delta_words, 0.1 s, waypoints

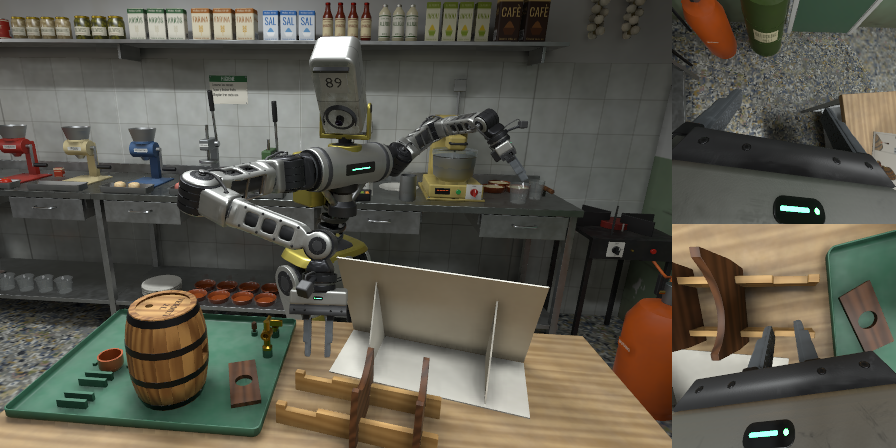R -29 485 734, -1 96 -29, -100 0 6, 28. L 606 237 1360, 58 78 -22, -35 0 -94, 110. Base. Camera 1403, 0 29 96, 100 -2 0

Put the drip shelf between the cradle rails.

R left 13 down 3 away 7 ccw 2 L near 1 tipaway 0 B500500500
